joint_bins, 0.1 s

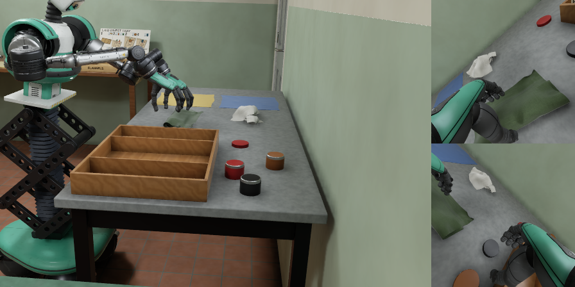R joints 86 69 -75 105 76 -58 23, 563 -269 953, 0 5 -100, 96 27 1, 60, tips 15 9 124, 21 84 125, 4 84 125, -13 85 121, -28 87 110. L joints 61 13 -55 95 21 -93 56, 560 -20 898, 0 -1 -100, -100 0 0, 75, tips 15 -2 125, 21 -92 126, 4 -92 125, -13 -93 122, -28 -94 107. Torso joints 226. Base. Camera 841 -1762 1325, -6 95 -32, 100 8 3

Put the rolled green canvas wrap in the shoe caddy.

128 128 128 128 128 128 128 160 128 128 128 128 128 128 128 128 128 128 128 128 128 128 128 127 128 127 127 127 129 129 200 128 128 128 128 128 128 128 128 128 128 128 128 128 128 128 128 128 128 128
